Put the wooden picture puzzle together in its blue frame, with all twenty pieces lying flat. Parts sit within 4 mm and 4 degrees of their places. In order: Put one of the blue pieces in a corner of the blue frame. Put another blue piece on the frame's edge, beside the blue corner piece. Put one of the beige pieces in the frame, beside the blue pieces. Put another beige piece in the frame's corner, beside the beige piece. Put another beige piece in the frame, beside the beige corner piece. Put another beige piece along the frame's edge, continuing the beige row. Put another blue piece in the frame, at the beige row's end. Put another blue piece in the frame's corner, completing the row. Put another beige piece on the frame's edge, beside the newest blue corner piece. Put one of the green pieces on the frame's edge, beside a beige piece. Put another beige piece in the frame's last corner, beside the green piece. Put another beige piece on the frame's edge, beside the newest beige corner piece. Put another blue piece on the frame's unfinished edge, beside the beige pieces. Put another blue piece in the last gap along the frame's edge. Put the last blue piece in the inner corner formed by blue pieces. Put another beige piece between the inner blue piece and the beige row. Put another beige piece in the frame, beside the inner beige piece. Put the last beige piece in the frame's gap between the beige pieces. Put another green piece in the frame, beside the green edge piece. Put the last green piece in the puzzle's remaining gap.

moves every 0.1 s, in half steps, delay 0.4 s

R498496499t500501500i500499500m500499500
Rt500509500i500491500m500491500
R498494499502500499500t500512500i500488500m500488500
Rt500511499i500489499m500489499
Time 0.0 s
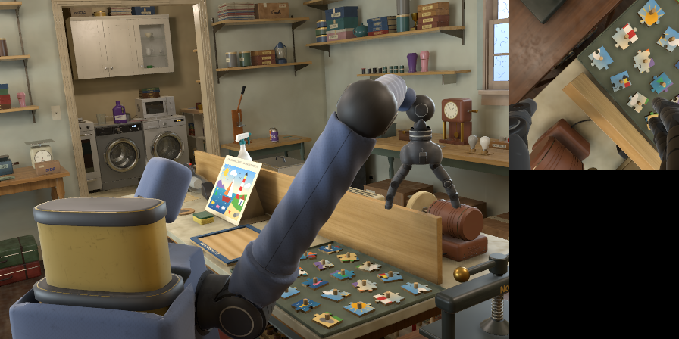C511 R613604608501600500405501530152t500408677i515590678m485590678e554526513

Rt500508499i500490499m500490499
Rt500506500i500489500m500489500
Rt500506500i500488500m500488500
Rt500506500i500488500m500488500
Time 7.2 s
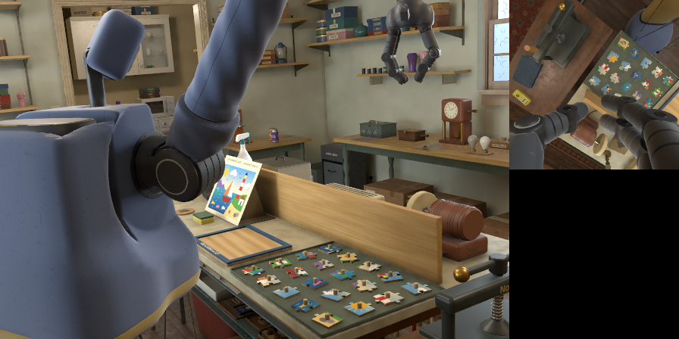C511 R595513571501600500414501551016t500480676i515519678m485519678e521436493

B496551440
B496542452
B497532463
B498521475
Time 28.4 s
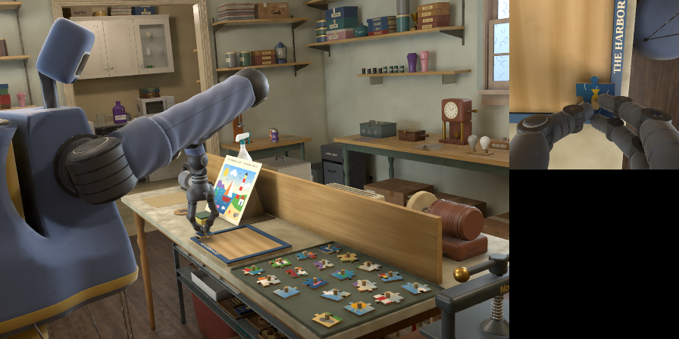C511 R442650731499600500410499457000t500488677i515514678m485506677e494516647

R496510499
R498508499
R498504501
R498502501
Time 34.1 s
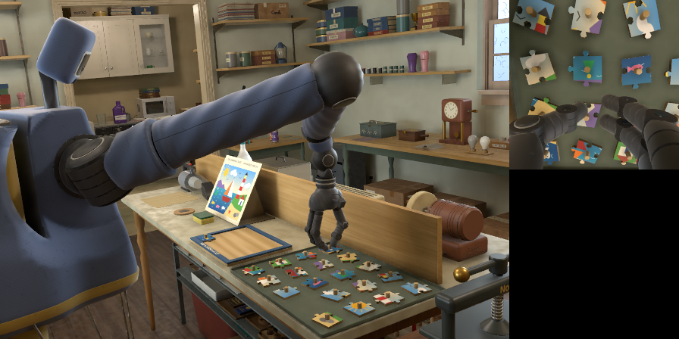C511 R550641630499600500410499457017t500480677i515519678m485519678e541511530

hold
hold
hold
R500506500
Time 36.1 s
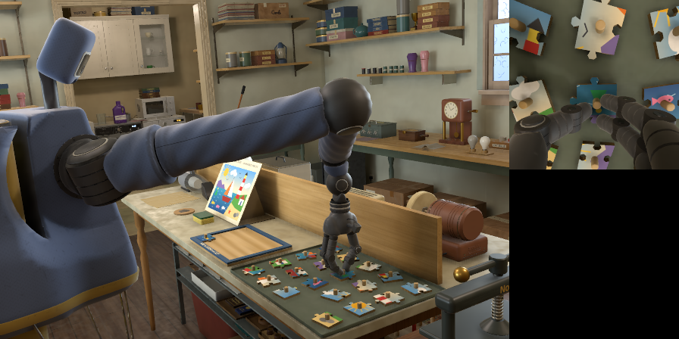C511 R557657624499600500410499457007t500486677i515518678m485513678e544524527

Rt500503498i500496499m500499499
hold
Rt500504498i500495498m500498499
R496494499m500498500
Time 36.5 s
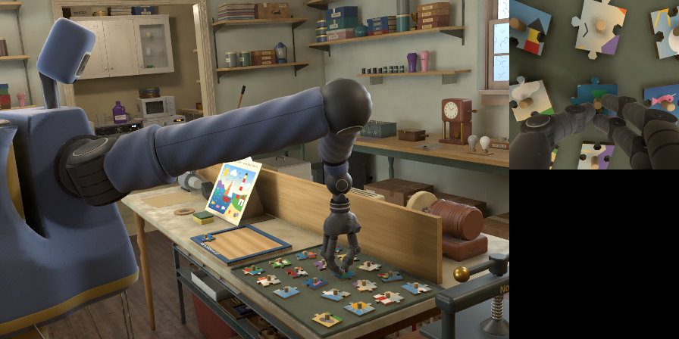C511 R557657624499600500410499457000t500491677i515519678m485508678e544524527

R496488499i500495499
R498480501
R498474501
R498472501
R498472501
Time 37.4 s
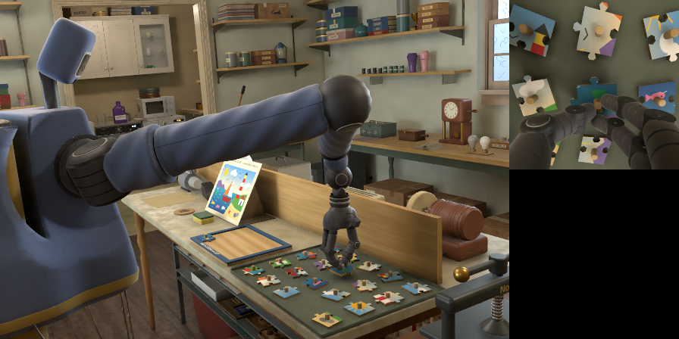C511 R557652624499600500410499457000t500491676i515518678m485507677e544522525

hold
R493478504e498488507
R485460513498502499500
R468444532498506499500
R451438554500512500500
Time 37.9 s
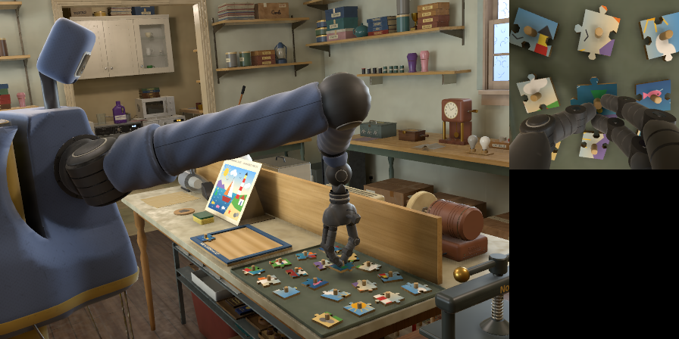C511 R557650624499600500410499457000t500491676i515518678m485507677e543521525

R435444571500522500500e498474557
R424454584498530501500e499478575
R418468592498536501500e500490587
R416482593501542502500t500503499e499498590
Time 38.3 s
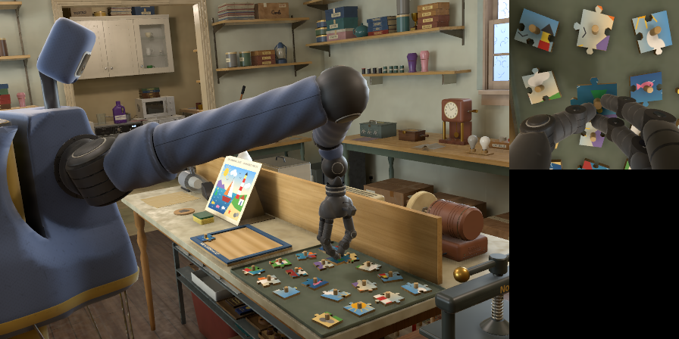C511 R554643627500600499409499459000t500491676i515518678m485507677e543517528

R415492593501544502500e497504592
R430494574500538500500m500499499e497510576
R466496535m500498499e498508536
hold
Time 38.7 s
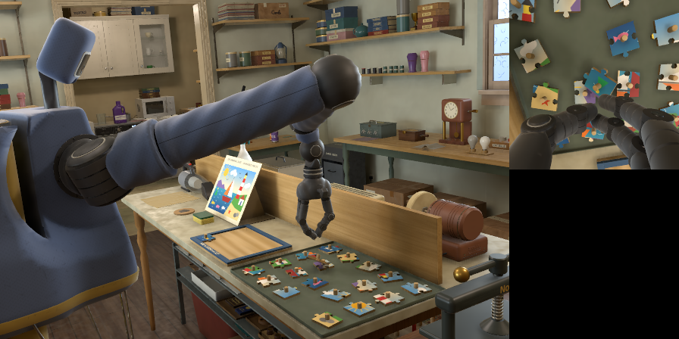C511 R538633645500600499402500480000t500493675i515514677m485507677e542512544

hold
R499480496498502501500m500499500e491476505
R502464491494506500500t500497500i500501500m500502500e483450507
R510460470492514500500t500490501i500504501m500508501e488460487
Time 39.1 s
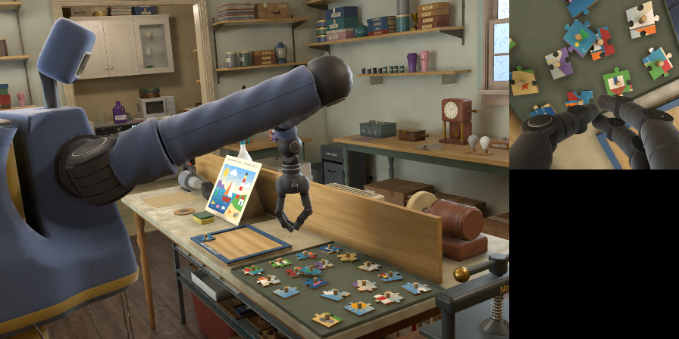C511 R525632660500600499400500505000t500494675i515514677m485508677e541511560

R521472444490522503500t500486501i500505501m500511501e499484461
R531498428491530505500t500489501e508510450
R534524424489538505500e515530450
R531552433489540505500e517544464
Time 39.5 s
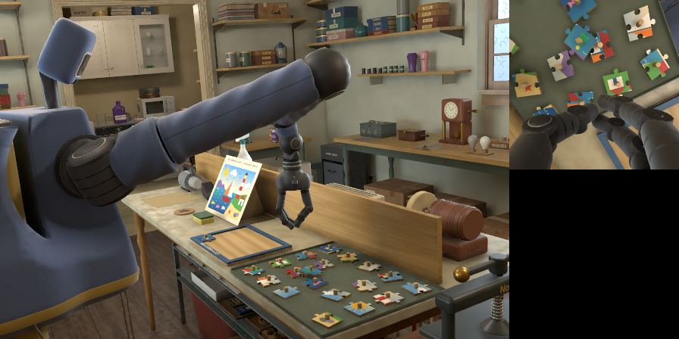C511 R526629659499600498400499507000t500494675i515514677m485508677e539506560

R524568445490538507500i500501500e518552476
R514570463490528507500e516550491
R507562479493518504500
R502546491494508502500
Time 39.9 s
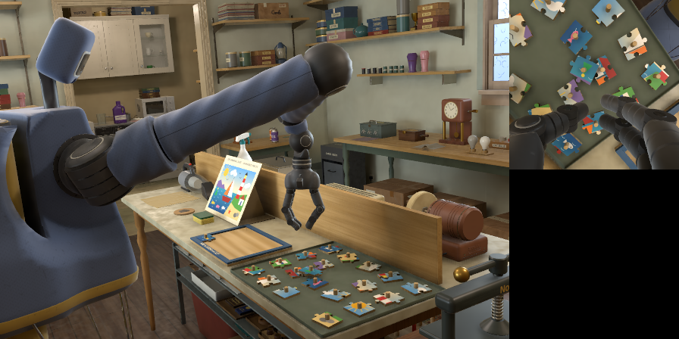C511 R532628644495600492404498529015t500480676i515518678m485518678e540506550

R499530496496502501500
R498514501
hold
hold
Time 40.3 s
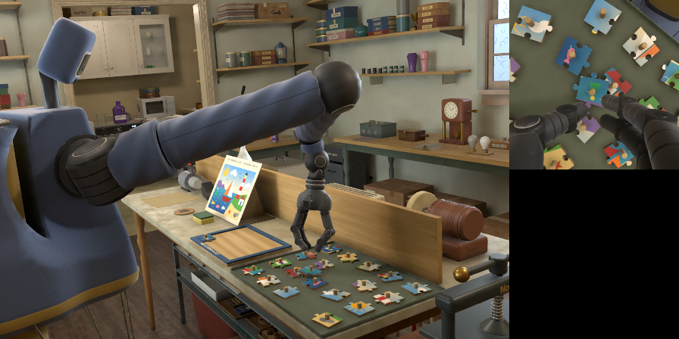C511 R536644636487598487413496550016t500480676i515519678m485519678e543516547

hold
hold
hold
R499496498
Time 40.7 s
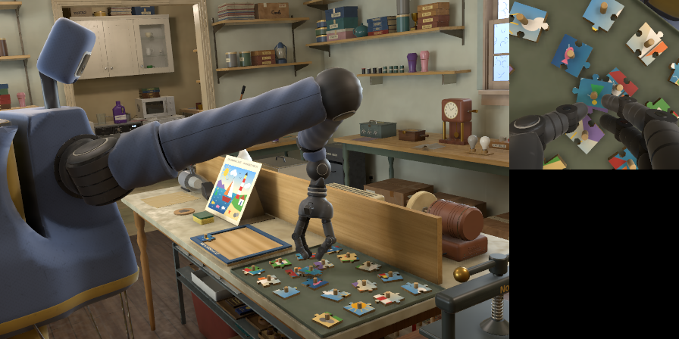C511 R536648635487598485414496551016t500480676i515519678m485519678e544519549

hold
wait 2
R498498492513500501500
R497502484523502502500
R496510485517502501500
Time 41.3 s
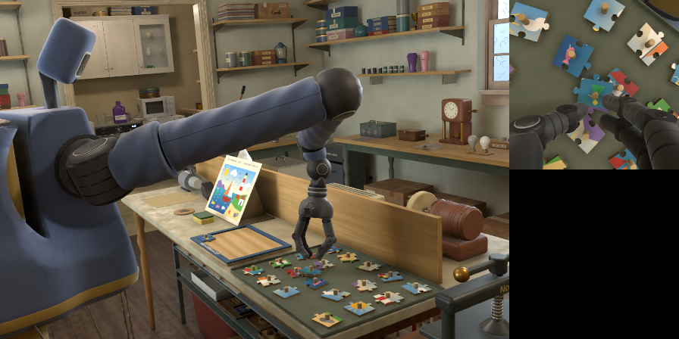C511 R537648635487598485414496551016t500480676i515519678m485519678e544519548

R494520495
R493524504e503512503
R494520502
R496514499
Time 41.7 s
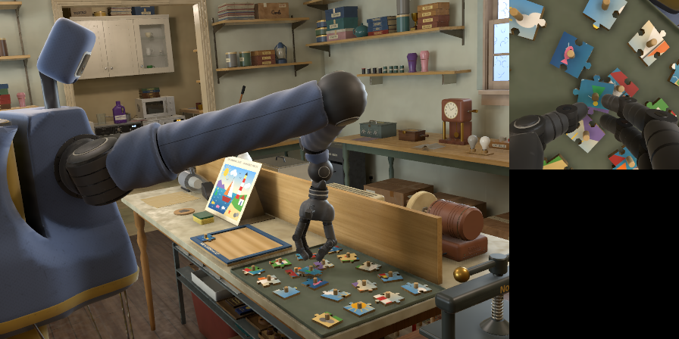C511 R537649632486599495414490551016t500480676i515519678m485519678e544521538

R495512497
R495508497
R496504499t500504500i500496500m500495500
Ri500495500
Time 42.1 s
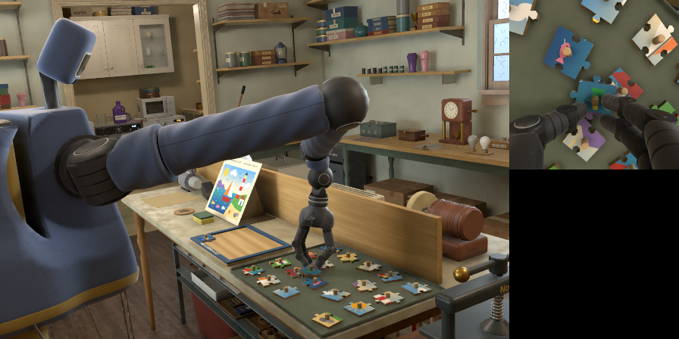C511 R536654633486599496414490550016t500480676i515519678m485519678e545524537

Rt500504500m500495500
Rt500505500i500495500m500494500
Ri500501500m500494500
Rt500504500i500501500m500494500
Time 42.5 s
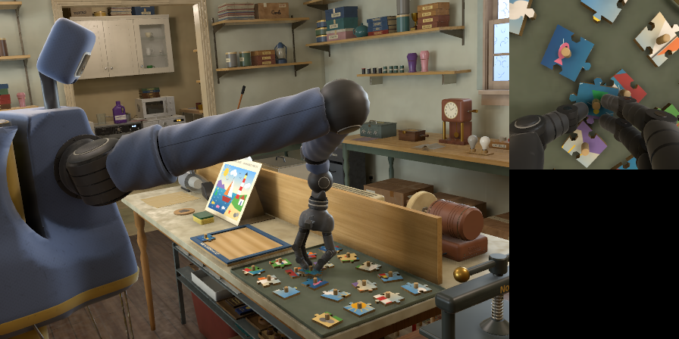C511 R536656632486599496414490550013t500481676i515517678m485517678e545525537

Rt500505500
Rm500497500
Rt500501499i500496499m500498499
Rt500502498i500493498m500497498
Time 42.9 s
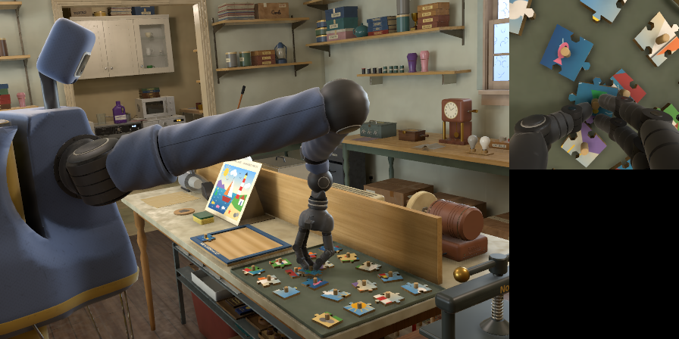C511 R536656632486599496414490550004t500486676i515516678m485510678e545525537

hold
R498494501t500504498m500497499
R498488501
R498480501t500504499
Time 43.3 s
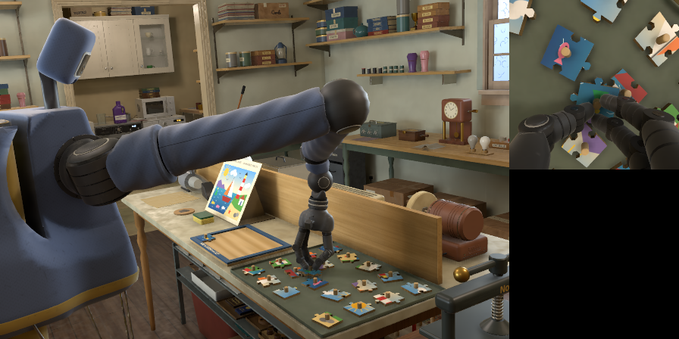C511 R536656632486599496414490550000t500489676i515516679m485506678e545525537

R498474501
R496472501
R496474501
R498480501
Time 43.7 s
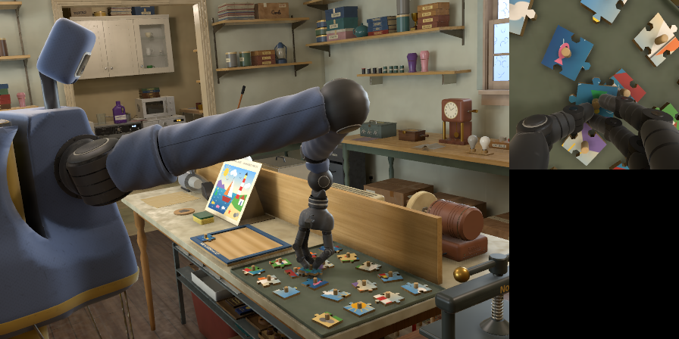C511 R536655632486599496414490550000t500489676i515515678m485504677e545525537

R500488500
hold
hold
hold
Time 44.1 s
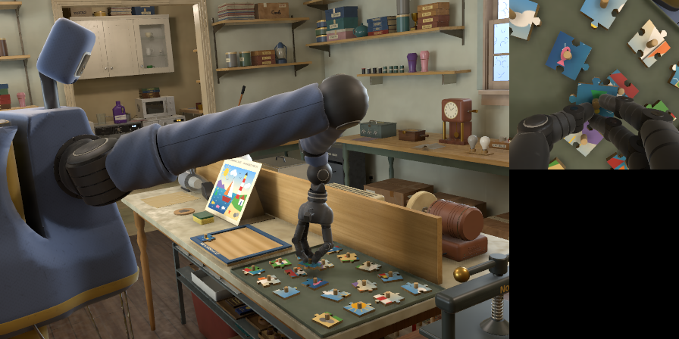C511 R535650632486599496414490550000t500489676i515515678m485504677e545522536

R493480504
R485460513501500498500e495480506
R472446531501502498500e493470521
R457442552499504498500
R443448570499508496500
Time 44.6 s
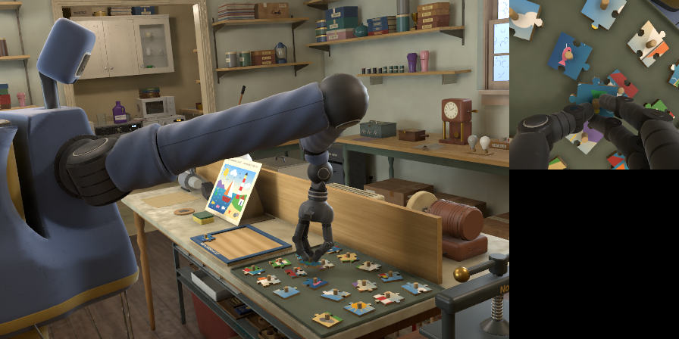C511 R536649632486599496414490550000t500489676i515515678m485504677e544522536

R433458584501512496500e494482573
R427470592501512498500e493486583
R425480594501514498500e491494590
R425490594501516498500e489502593
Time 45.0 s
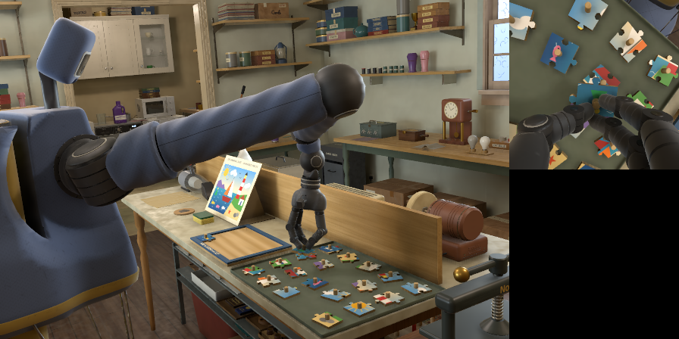C511 R530639639487599497415491552000t500489676i515515678m485504677e543516540

R425496594501516498500e486506596
R423496595501518498500e481506599
R423498595501518498500e478512598
R423498595503518495500e473510600
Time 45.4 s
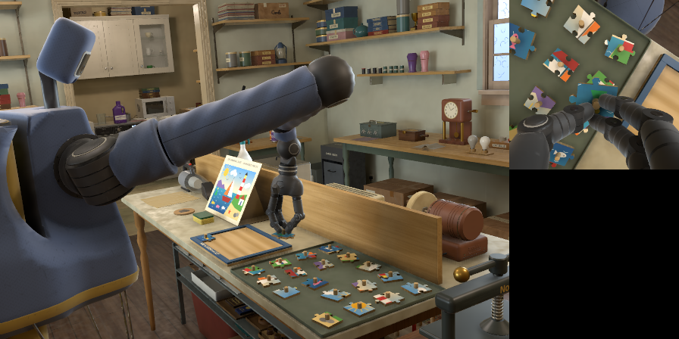C511 R515632659490599498420493560000t500489676i515515678m485504677e541512559

R423500595503518495500e467510601
R423498595501518498500e462512600
R423502595501516498500e457514602
R424506597501516496500e449514604
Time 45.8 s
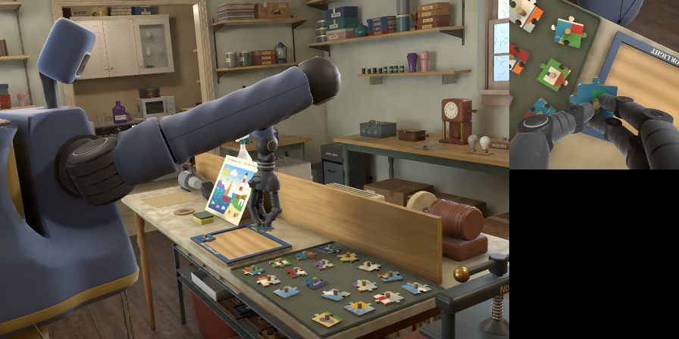C511 R499632681492600500429494570000t500489676i515515678m485504677e536512583

R424510597501516496500e444520603
R423518595501514496500e443526598
R428528589503510495500e440530594
R434538581503508495500e441536586
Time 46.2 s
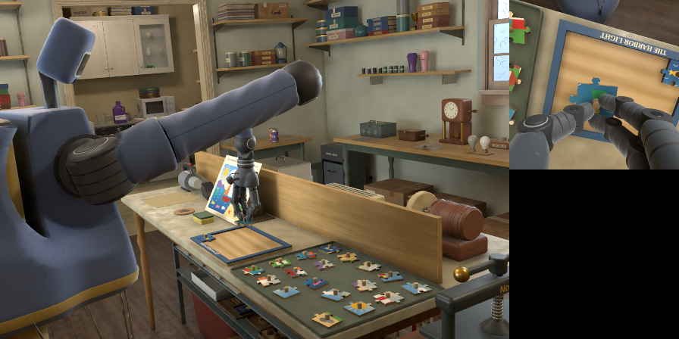C511 R483633702495600501439496579000t500489676i515515678m485504677e527514606

R445544570e446538574
R457548552501502498500
R471544536
R485538519
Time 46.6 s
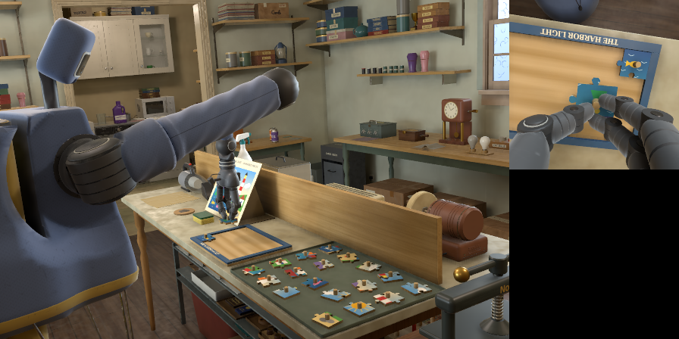C511 R467637723498600501447498585000t500489676i515515678m485504677e513518629

R494528508
R496512501
R498502499
hold
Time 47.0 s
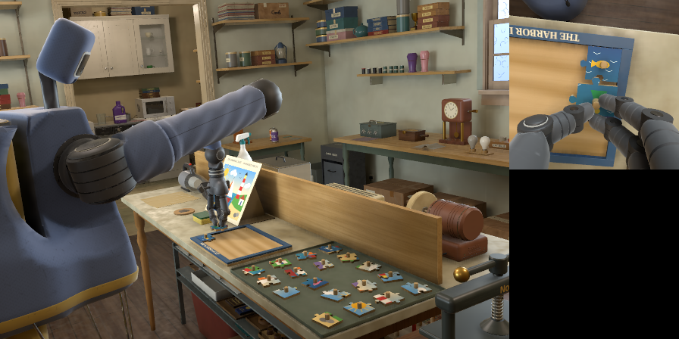C511 R457648736499600500450499586000t500489676i515515678m485504677e503526643

hold
hold
hold
hold
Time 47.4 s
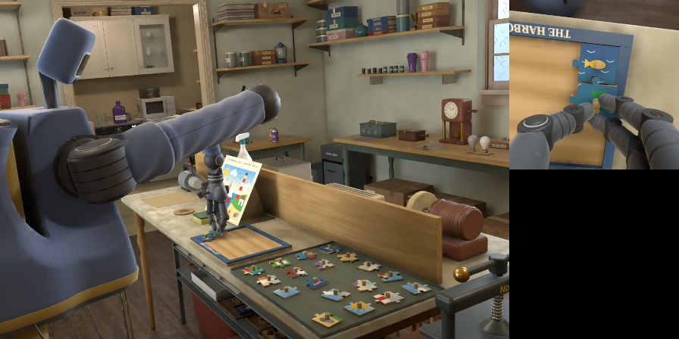C511 R457652737500600501449499586000t500489676i515515678m485504677e502529644

R500498500
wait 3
R497498497501502498500
R496498495501504496500
R496500495
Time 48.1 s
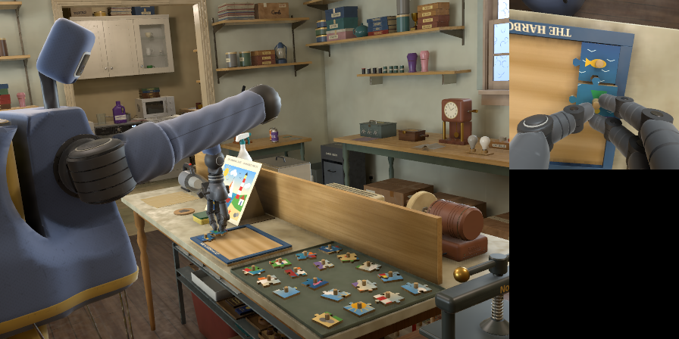C511 R457652737500600501449499586000t500489676i515515678m485504677e502529644

hold
R500502500
R498502501
R498504499
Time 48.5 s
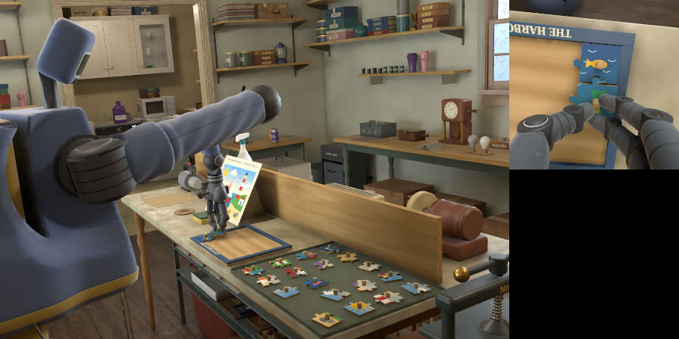C511 R457652736501600502451499587000t500489676i515515678m485504677e502529644

R498504499
R498504501
R498504501
R498504499
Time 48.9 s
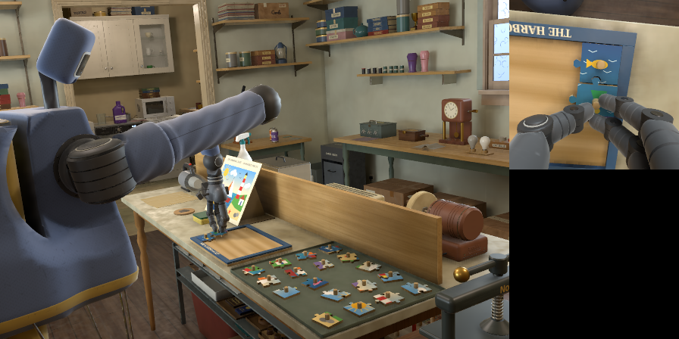C511 R457653736501600502451499587000t500489676i515515678m485504677e502529644

R498504499
R498504501
hold
hold
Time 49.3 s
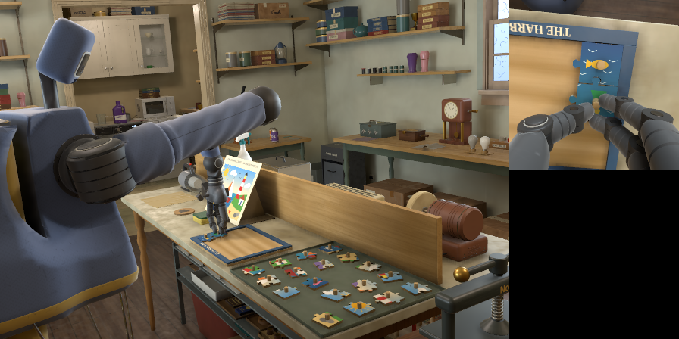C511 R457654736501600502451499587000t500489676i515515678m485504677e502530644

R498502499
R498504499t500503499i500496499
Rt500501500i500499500m500499500
R498506501t500499500i500501500m500501500
R498504501t500497500i500502500m500502500
R498502499t500496500i500504500m500504500
R498498499t500495500i500505500m500505500
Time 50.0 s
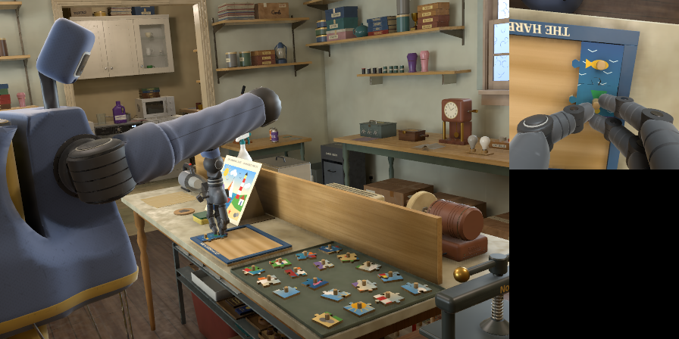C511 R457655736501600502451499587000t500489676i515515678m485504677e502531644

R498490499t500491501i500509501m500512501
R499474498t500491501i500508501m500511501e501482496
R506454492t500496501i500502500e505470488
R523440472i500496500e524460466
R544432452500502500500t500501500m500502500
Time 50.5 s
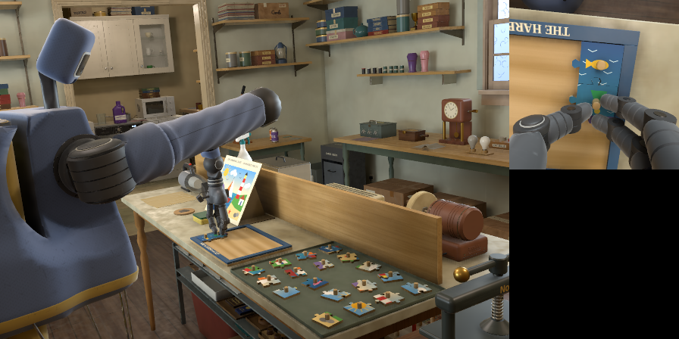C511 R457655736501600502451499587006t500485676i515519678m485508677e502531644

R568436433
R582448418e562460411
R587466410498502501500e551440408
R590476407e548448405
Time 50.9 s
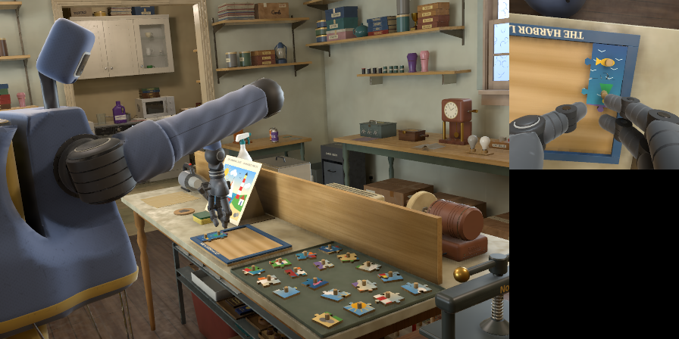C511 R461645732502600502451499587018t500479677i515521678m485518678e505524640

R589484410499502502500e553476402
R590490409e556490397
R592494407498502501500e550496400
R592496407498504501500e544498400
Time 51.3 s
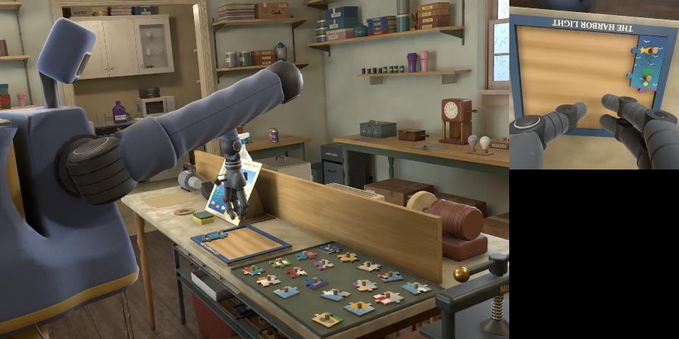C511 R479635714502600503452499588017t500479677i515519678m485519678e517513621

R592494407
R590492409498502499500
R590496409498502499500e530506402
R589504410498502501500e524506404
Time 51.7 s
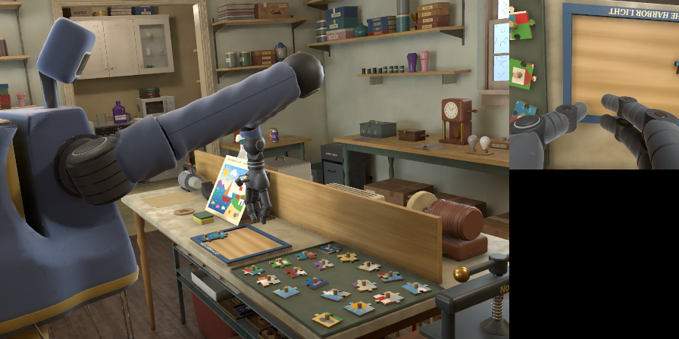C511 R500634693500600502454498589017t500479677i515519678m485519678e529508598

R589510410498502501500e522512404
R587518412e520520411
R581530420e522540417
R573540427499502498500e519548428
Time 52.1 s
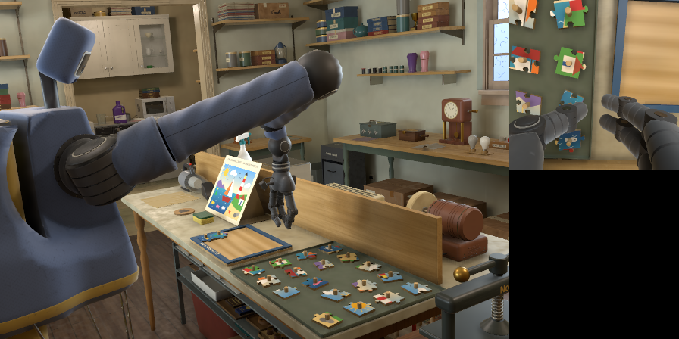C511 R520633672500600502455498589017t500479677i515519678m485519678e537508574

R555546445e513538451
R535546463
R519540480
R508530491
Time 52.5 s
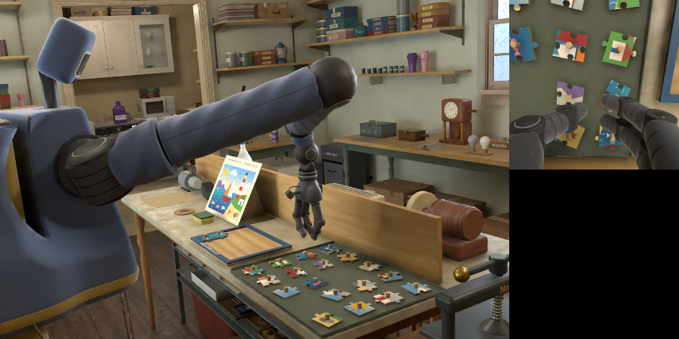C511 R540639653500600502456498590017t500479677i515519678m485519678e542513553

R501514498500500500500
R498502499
hold
hold
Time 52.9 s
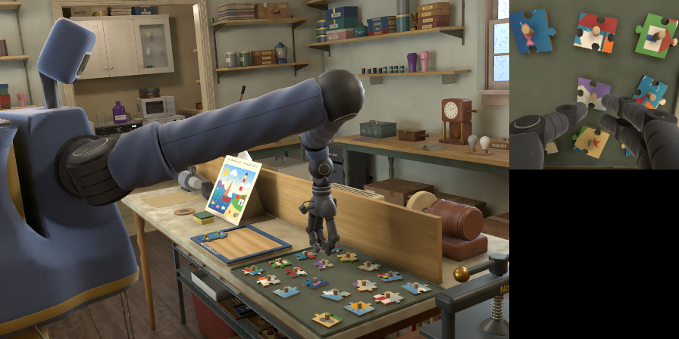C511 R547649646500600501457499590017t500479677i515519678m485519678e544520545

hold
hold
R496496501
R494496502
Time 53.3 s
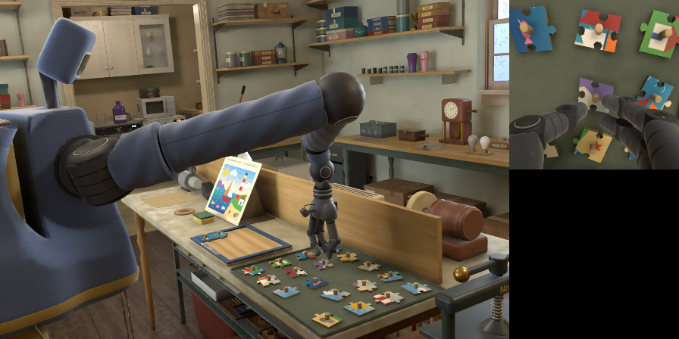C511 R547651645500600501457499590017t500479677i515519678m485519678e545521545

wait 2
R498496501
hold
R498500501
R499508498
R499514498498500499500
R498518499
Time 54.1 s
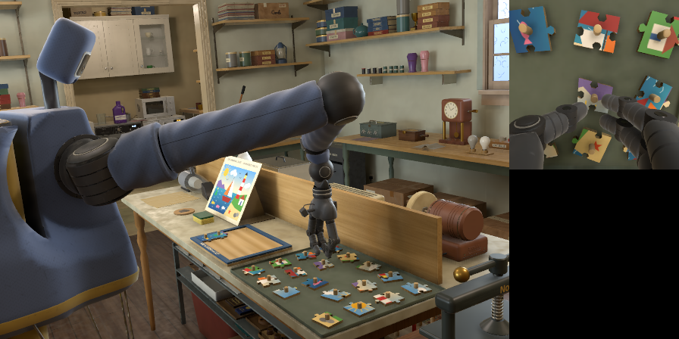C511 R547650645500600501457499590017t500479677i515519678m485519678e545521545

R496518501500500500500
R498516501
R498510501
R498504501
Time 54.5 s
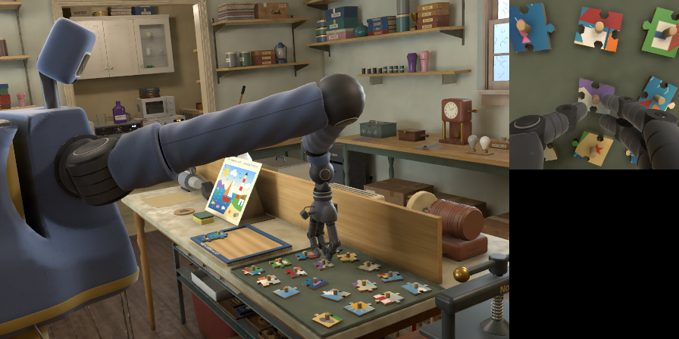C511 R547653645500600500456500590017t500479677i515519678m485519678e545522546

R498500501t500505500i500494500m500496500
hold
R498498499t500505500i500494500m500496500
Rt500499500i500499500m500496501
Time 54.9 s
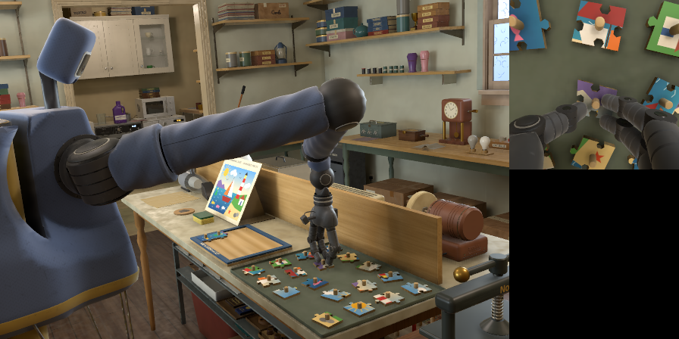C511 R547657645500600501457499590017t500479677i515519678m485519678e545525546

Rt500498500m500496500
Rm500495500
Rt500499500m500494500
Ri500498499m500498500
